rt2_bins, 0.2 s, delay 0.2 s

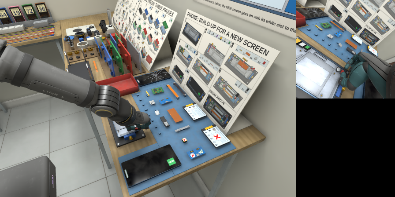R 462 165 24, -15 21 -97, 98 -8 -17, 5, tips 14 26 91, 15 52 92, 5 37 62. Base. Camera 366 -216 508, 26 70 -66, 92 -39 -5

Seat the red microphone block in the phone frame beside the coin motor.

0 128 126 131 112 116 131 239 128 128 128 128 128 128 128 128 128 128 128 128
